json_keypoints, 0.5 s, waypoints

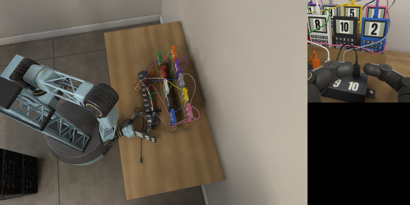R 155 -637 84, 70 -71 3, -71 -70 1, 16, tips 0 -21 158, 30 125 157, 0 18 160, -30 125 157. Base. Camera -185 -818 1420, 32 14 -94, 39 -92 0
{"arm": {"points": [70.2, -552.1, 80.7, 167.4, -624.7, 84.1, 141.7, -650.1, 84.4], "thumb": [0.0, -21.1, 157.7], "index": [30.3, 124.9, 156.9], "middle": [0.0, 18.3, 160.1], "ring": [-30.3, 125.1, 156.7]}, "base": [0.0, 0.0, 0.000]}

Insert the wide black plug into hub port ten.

{"arm": {"points": [100.8, -573.6, 80.1, 194.1, -651.1, 76.9, 167.4, -675.0, 77.5], "thumb": [0.0, -21.5, 158.1], "index": [30.3, 124.8, 157.0], "middle": [0.0, 18.2, 160.1], "ring": [-30.3, 124.7, 157.1]}, "base": [0.2, 0.0, 0.000]}
